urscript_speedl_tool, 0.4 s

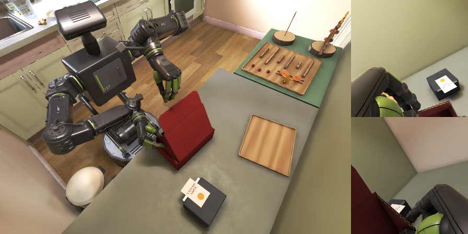R -76 622 319, 88 30 -37, -35 -14 -93, 0, tips 15 38 124, 16 53 125, 6 45 63, -10 43 56, -22 42 51. L -50 445 405, 1 93 -37, -73 26 63, 0, tips 15 -41 124, 24 -50 125, 6 -50 125, -10 -41 64, -21 -39 58. Base. Camera 1534, -4 81 59, 100 4 0

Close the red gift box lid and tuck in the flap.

speedl(in_tool([0.000, -0.001, 0.000, 0.00, 0.00, 0.00]), a=5) # right
rq_move(255) # right
set_thumb([0.000, 0.000, 0.000]) # right
set_index([0.000, 0.000, 0.000]) # right
set_middle([0.000, 0.000, 0.000]) # right
set_ring([0.000, 0.000, 0.000]) # right
set_little([0.000, 0.000, 0.000]) # right
speedl(in_tool([0.012, -0.016, 0.025, -0.04, -0.04, 0.08]), a=5) # left
rq_move(255) # left
set_thumb([-0.003, 0.012, 0.006]) # left
set_index([0.002, -0.006, 0.003]) # left
set_middle([0.002, -0.007, 0.005]) # left
set_ring([0.000, 0.000, -0.006]) # left
set_little([-0.001, -0.003, -0.005]) # left
set_base([0.000, 0.000, 0.000])
